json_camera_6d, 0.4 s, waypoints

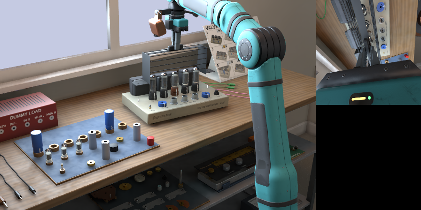R 75 -247 1807, -1 92 40, 49 35 -80, 12. Camera 762, 1 -92 -40
{"arm": {"position": [0.075, -0.247, 1.807], "rotation": [0.873, -0.184, 0.451, 0.487, 0.350, -0.800], "gripper": 0.012}}

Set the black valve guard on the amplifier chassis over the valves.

{"arm": {"position": [0.075, -0.195, 1.829], "rotation": [0.873, -0.183, 0.452, 0.487, 0.349, -0.800], "gripper": 0.000}}
